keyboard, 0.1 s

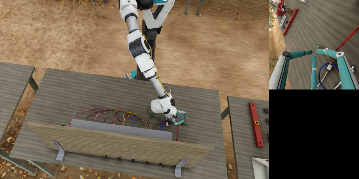R 410 1349 612, 70 71 4, -71 70 -4, 14, tips 0 -13 200, 12 7 200, -12 7 200. Base. Camera 1426, 5 85 53, 100 -5 0

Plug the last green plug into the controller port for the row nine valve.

> d3 f12 s2 x4 thumb 0 -4 2 index 5 2 2 middle -5 2 2
